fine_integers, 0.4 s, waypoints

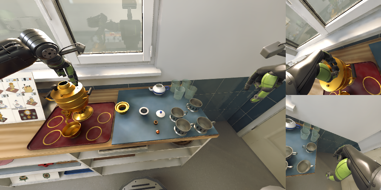R 341 -441 303, -1 -1 -100, 88 -48 0, 38, tips 15 10 124, 15 84 125, 6 43 74, -10 40 66, -22 39 60. L 554 296 263, -1 1 -100, -91 -41 0, 18, tips 15 -30 124, 24 -62 125, 6 -64 125, -10 -43 56, -22 -42 51. Base. Head -6 42. Camera 104 -9 544, 74 -7 -67, -10 -100 0
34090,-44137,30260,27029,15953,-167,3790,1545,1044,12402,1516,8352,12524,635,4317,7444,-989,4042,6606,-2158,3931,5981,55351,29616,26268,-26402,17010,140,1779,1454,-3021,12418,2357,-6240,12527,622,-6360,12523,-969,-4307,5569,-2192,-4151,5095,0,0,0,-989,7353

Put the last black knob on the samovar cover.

34084,-44146,30256,27033,15954,-162,3813,1543,1054,12403,1545,8323,12524,636,4318,7455,-992,4049,6558,-2137,3932,5993,55046,29724,25417,-26466,17052,95,267,1505,-4134,12118,2248,-5592,12357,608,-5747,12302,-980,-4266,5583,-2153,-4124,5137,2,7,1,-989,7353
